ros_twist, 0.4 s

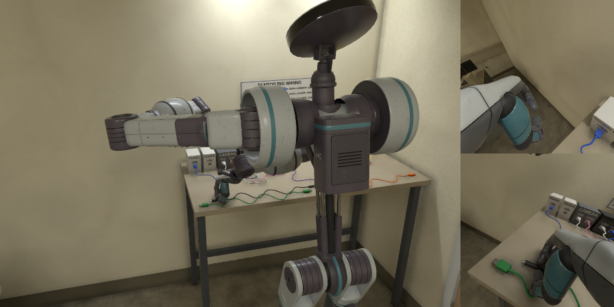R 541 230 -2, -4 26 -96, 99 10 -1, 7, tips 24 39 132, 27 78 135, 8 54 93. L 724 383 218, 25 -7 -97, -28 -96 -1, 4, tips 24 -41 133, 27 -76 136, 8 -54 93. Base. Camera -950 515 817, 91 -21 -36, -23 -97 -2

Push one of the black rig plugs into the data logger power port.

right_twist: {linear: {x: 0.000, y: 0.001, z: 0.008}, angular: {x: 0.00, y: 0.00, z: 0.00}}
right_gripper: {position: 0.000}
right_thumb: {thumb_x: 0.001, thumb_y: 0.013, thumb_z: 0.000}
right_index: {index_x: 0.005, index_y: -0.018, index_z: 0.000}
right_middle: {middle_x: 0.000, middle_y: 0.000, middle_z: 0.000}
left_twist: {linear: {x: 0.000, y: 0.000, z: 0.000}, angular: {x: 0.00, y: 0.00, z: 0.00}}
left_gripper: {position: 0.004}
left_thumb: {thumb_x: 0.000, thumb_y: 0.000, thumb_z: 0.000}
left_index: {index_x: 0.000, index_y: 0.000, index_z: 0.000}
left_middle: {middle_x: 0.000, middle_y: 0.000, middle_z: 0.000}
cmd_vel: {linear: {x: 0.000, y: 0.000}, angular: {z: 0.000}}
